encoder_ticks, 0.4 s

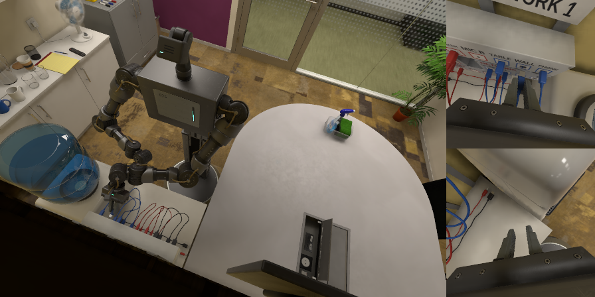R joints 18 34 -72 116 -2 -92 115, 370 -201 894, 42 -20 -89, -62 -77 -12, 23. L joints 44 -16 -67 71 9 -87 59, 580 -152 1057, 62 0 -79, -1 -100 0, 13. Torso joints 942. Base. Camera 702 331 2128, -52 -8 -85, -33 94 11
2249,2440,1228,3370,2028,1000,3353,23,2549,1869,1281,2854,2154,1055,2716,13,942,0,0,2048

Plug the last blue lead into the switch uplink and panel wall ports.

2249,2440,1228,3369,2028,1001,3354,23,2557,1869,1298,2838,2090,1067,2764,0,942,0,0,2048
